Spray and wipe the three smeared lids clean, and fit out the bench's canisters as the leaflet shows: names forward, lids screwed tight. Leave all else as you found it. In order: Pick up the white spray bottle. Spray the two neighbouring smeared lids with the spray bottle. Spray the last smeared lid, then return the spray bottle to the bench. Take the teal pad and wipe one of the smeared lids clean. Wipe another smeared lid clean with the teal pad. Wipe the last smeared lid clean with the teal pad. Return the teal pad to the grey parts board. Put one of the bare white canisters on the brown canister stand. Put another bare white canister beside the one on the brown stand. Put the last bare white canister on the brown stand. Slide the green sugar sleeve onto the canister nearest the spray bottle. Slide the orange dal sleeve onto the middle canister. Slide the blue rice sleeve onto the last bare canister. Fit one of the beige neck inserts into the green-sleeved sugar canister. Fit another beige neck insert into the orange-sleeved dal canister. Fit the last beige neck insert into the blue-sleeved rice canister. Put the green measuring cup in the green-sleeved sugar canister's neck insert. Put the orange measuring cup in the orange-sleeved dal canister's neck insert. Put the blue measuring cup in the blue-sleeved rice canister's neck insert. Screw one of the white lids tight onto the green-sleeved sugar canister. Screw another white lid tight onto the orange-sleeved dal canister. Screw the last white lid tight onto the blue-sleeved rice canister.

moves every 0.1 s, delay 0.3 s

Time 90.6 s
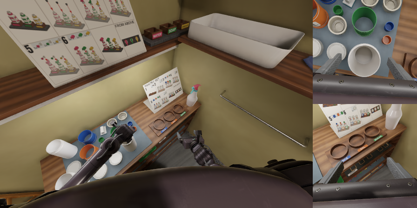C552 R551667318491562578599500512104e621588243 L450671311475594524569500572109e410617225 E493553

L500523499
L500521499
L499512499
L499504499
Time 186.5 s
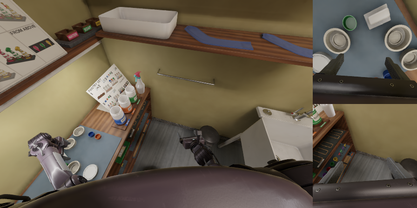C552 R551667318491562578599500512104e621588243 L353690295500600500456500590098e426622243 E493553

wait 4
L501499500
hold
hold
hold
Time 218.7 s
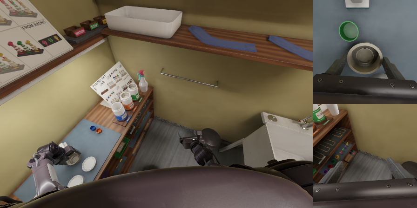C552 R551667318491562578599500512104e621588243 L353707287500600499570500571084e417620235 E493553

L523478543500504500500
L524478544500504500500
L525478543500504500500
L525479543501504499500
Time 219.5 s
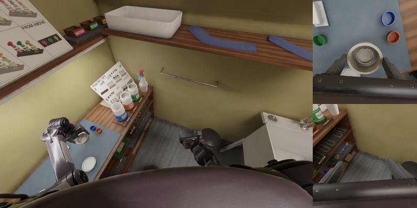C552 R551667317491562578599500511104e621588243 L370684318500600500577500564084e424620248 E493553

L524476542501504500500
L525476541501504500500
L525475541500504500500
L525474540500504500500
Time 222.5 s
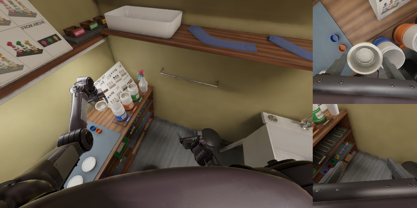C552 R551667317491562578599500512104e621588242 L399656367500600500585500552084e425601281 E493553

L531500508
L531501508
L529501508
L524503506
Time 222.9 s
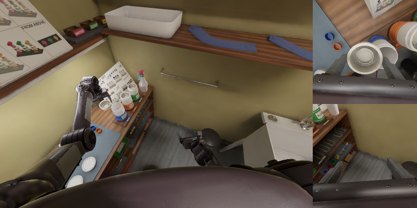C552 R551667317491562578599500512104e621588243 L407657370500600500585500552084e428601282 E493553

L517506503
L509507501500501499500
L502508499
L499508499
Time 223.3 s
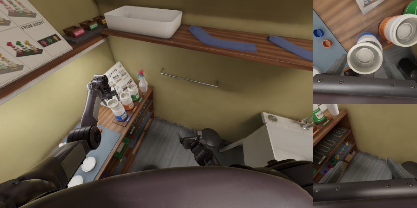C552 R551667317491562578599500512104e621588242 L419658374499600500585501552084e433600284 E493553

L499508498
L499508498
L499509498
L500508498
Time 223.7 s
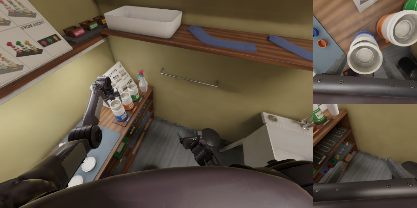C552 R551667317491562578599500512104e621588242 L422662374500600500586500551084e433599285 E493553

L500508498
L500509498
L499508498
L499504499
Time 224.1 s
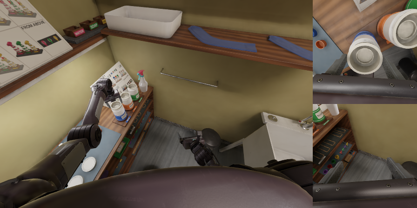C552 R551667317491562578599500512104e621588242 L422666374500600500586500551084e433599285 E493553

hold
hold
L500499498
L500499497500500500513
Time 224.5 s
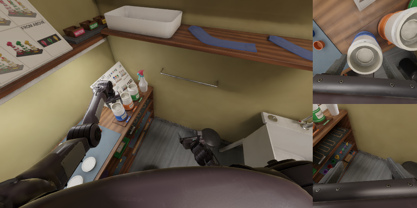C552 R551667317491562578599500512104e621588242 L421669374500600500586500551084e433598286 E493553

L500499498
hold
hold
hold
hold
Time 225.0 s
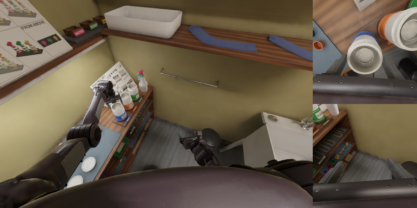C552 R551667317491562578599500512104e621588242 L421669374500600500586500551084e433598286 E493553

L500497498
L498486497500499500500
L494476496500498500497
L482475490500496500500
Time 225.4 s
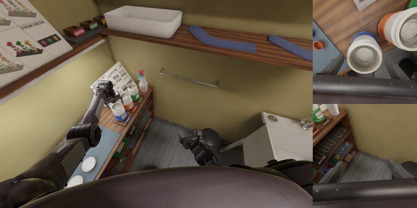C552 R551667317491562578599500512104e621588242 L421669374500600500586500551097e433598286 E493553

L469481482500494500500
L460490476500493500500
L457499472500492500500
L457505469500492500497
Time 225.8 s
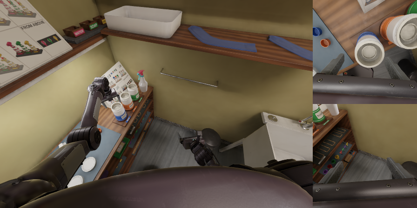C553 R551667317491562578599500512104e621588242 L416660372500600500583500555097e432601283 E493553

L459508468500492500500
L461511467500492500497
L462513467500491500500
L463515466500491500497
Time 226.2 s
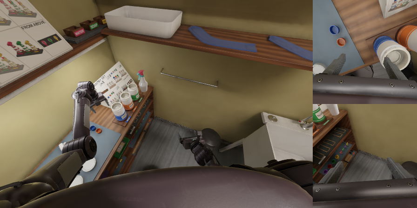C552 R551667317491562578599500512104e621588243 L398660360500600500576500565091e428607276 E493553

L464516466499492500500
L465517465499492500497
L466517465500492501500
L468519464500492501497
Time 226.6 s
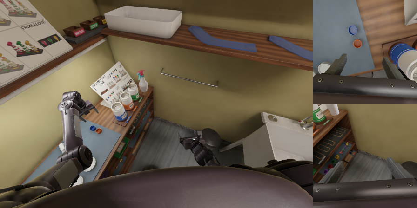C552 R551667317491562578599500512104e621588243 L381667346501600500567500574085e424612267 E493553

L469519464500492500500
L469520463500492500497e487501485
L470521464500492500500
L470522463500492500497
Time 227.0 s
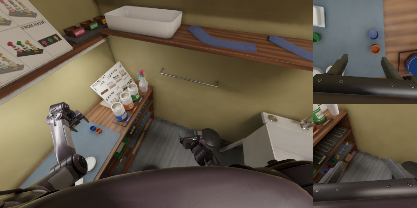C552 R551667317491562578599500512104e621588243 L366675331500600500557500582079e420615259 E493553

L471522463500492500500
L473522462500492501497
L474522462500491501500
L474523462500491500497
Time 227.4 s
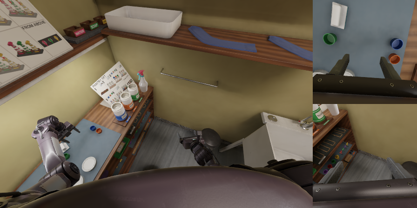C552 R551667317491562578599500512104e621588243 L354684317501600500548500588073e415615253 E493553

L475523463500492500500
L479520468500494500497
L485515475500495501500
L492508486500497501500
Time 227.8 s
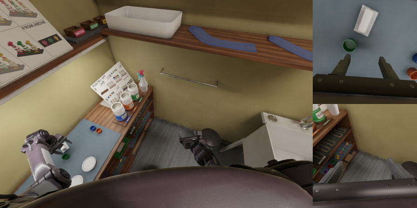C552 R551667317491562578599500512104e621588243 L341696299501600500535500594067e410614248 E493553

hold
hold
hold
L501498499500500500497
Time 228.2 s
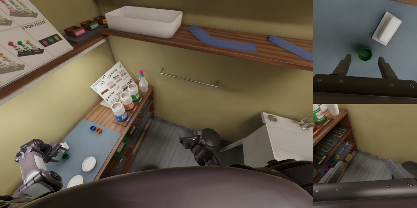C552 R551667318491562578599500512104e622588243 L335702290501600500529500596064e405612246 E493553

L501499499500500500497
hold
L502499500
hold
hold
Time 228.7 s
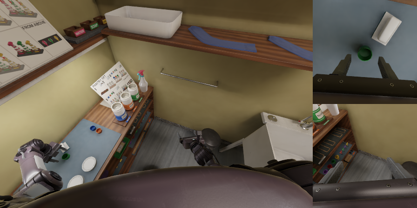C552 R551667318491562578599500512104e621588243 L335701290500600500529500596064e405612246 E493553

hold
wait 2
L501507499
L501516499
L501518499
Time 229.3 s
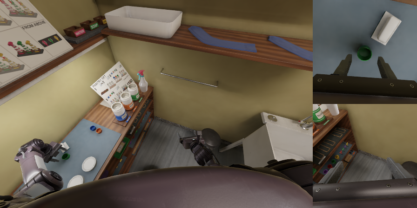C552 R551667317491562578599500512104e621588243 L335701290500600500529500596061e405612246 E493553

L500516499
L501509499
hold
hold
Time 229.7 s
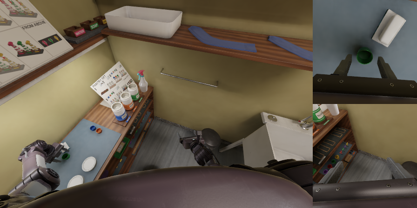C552 R551667318491562578599500512104e621588243 L335707290501600500529500596061e402609248 E493553

L501498499500500500479
L501499499
hold
hold
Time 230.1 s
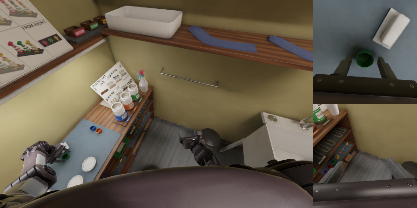C552 R551667317491562578599500512104e621588243 L335710290500600500529500596061e400607250 E493553

hold
hold
hold
hold
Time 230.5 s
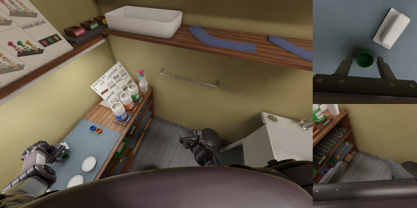C552 R551667317491562578599500512104e621588243 L335710290501600500529500596051e400607250 E493553

L501486500501500500497
L501472502500499500500
L501464509500494500500
L500462519500488500500
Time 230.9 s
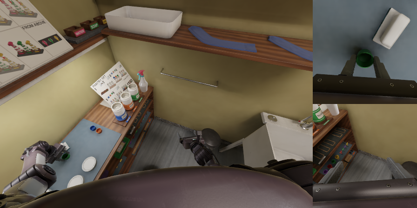C552 R551667317491562578599500512104e621588243 L335709290501600500529500596041e400607250 E493553

L499461525500485500500
L498461528500484500500
L498461528500484500500
L498461527500484500500
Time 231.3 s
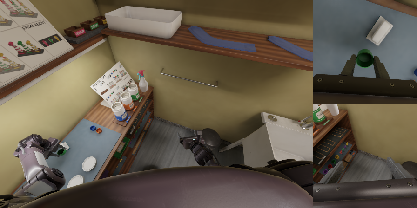C552 R551667318491562578599500512104e621588243 L335694297500600500517500599040e406612248 E493553

L498460526500485500500
L498460526500485500500
L498460526500484500500
L498460525500484500500
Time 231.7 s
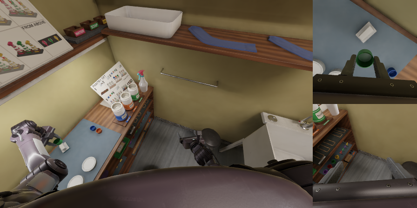C552 R551667317491562578599500511104e621588243 L334677309500600500493500600040e406610255 E493553

L498466520500487500500
L499474514500490500500
L500485507
hold
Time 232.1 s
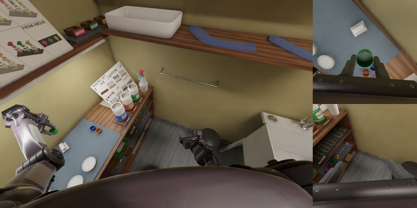C552 R551667317491562578599500512104e621588243 L332660320500600500469500595040e403604262 E493553

hold
hold
B500500499
B505497492
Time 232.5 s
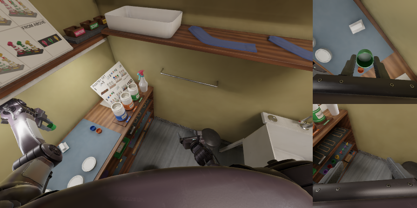C552 R551667317491562578599500512104e621588243 L332655323500600500463500593040e402600265 E493553

B512490479
B521483464
L505498504 B529477451
B535472441
B539468434
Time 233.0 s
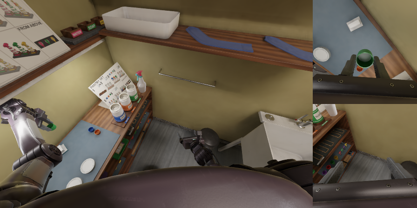C552 R552667318491562578599499511104e623588245 L333655324501600500463500593040e403600268 E493553

B540466430
B540466429
B538468432
B536471437
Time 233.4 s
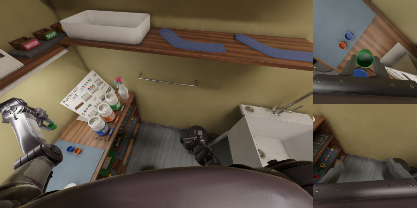C552 R552667318491562578599500511104e622588243 L333655324501600500464500593040e403600265 E493553

B531475446
B524480458
B516487472
B508494486
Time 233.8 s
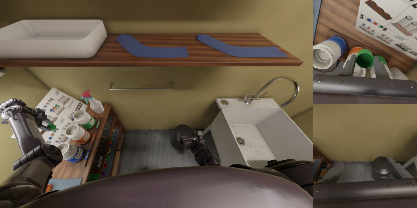C553 R551667317491562578599500512104e621588242 L332655323500600500464500593040e401600264 E493553

hold
hold
hold
hold
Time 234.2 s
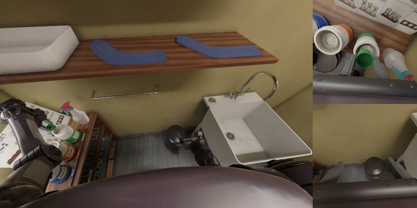C553 R551667316491562578599500512104e620588241 L331654322500600499464500593040e401601263 E493553

hold
hold
hold
hold
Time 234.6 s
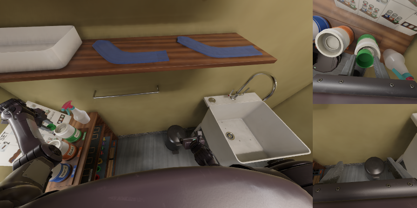C552 R551667317491562578599500512104e622588244 L332655323501600500464500593040e403600266 E493553

R500499497
hold
hold
hold
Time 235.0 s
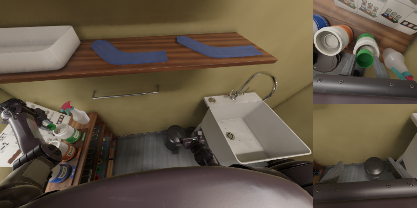C552 R551667317491562578599500512104e621588243 L332655323500600500464500593040e402600265 E493553

R501500500
hold
hold
hold
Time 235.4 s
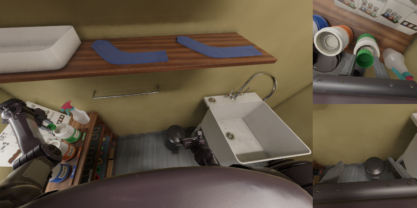C552 R551667317491562578599500512104e622588243 L332655323500600500464500593040e402600265 E493553

hold
L501498499
L502496499
hold
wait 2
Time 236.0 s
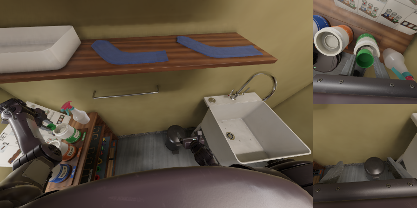C552 R551667317491562578599500512104e621588243 L332655323500600500464500593040e402600265 E493553

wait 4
L501499499
hold
L501500499
hold
hold
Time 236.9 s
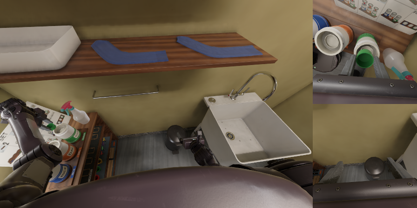C552 R551667317491562578599500512104e621588243 L332654323500600500464500593040e402600265 E493553

L501498499
L502499500
L506503504
L509508508
L508512507
L504514503
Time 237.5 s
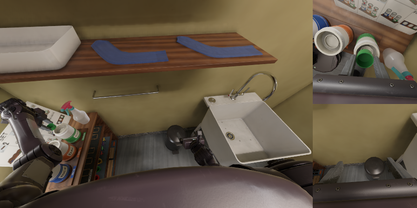C552 R551667317491562578599500512104e621588243 L332655324500600500464500593040e402600265 E493553

L502516500
L501517498
L501517498
L501515499
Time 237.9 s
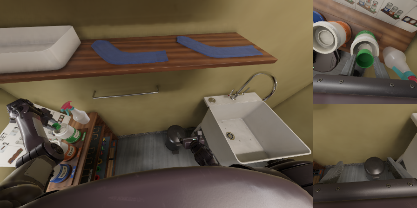C552 R551667317491562578599500512104e621588243 L335660326500600500464500593040e403600267 E493553

L501512499
L501509499
L501505499
hold
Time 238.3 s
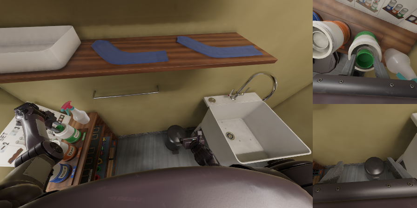C552 R551667317491562578599500512104e621588243 L335668326501600500464500593040e403599268 E493553

hold
L501498498500500500505
hold
hold
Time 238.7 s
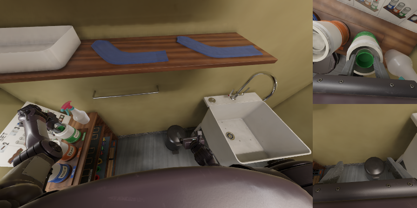C552 R551667317491562578599500512104e621588243 L335671326500600500464500593040e402598268 E493553

hold
hold
hold
L501497499
L501486499
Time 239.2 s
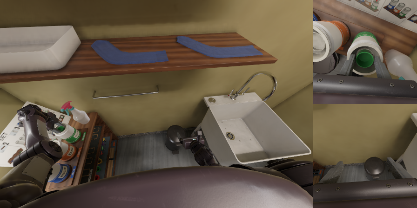C552 R551667317491562578599500512104e621588243 L335671326501600500464500593045e402598268 E493553

L499475497
L490474487
L481479476500501500516
L476486466500502500500
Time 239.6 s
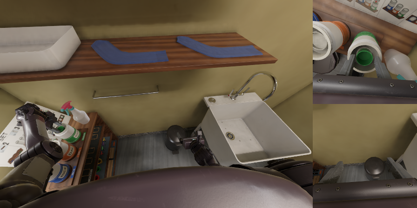C552 R551667317491562578599500512104e622588243 L335667326500600500464500593045e402599268 E493553

L475493459500503500500
L477498453
L482502452500502500500
L486506451500502500500
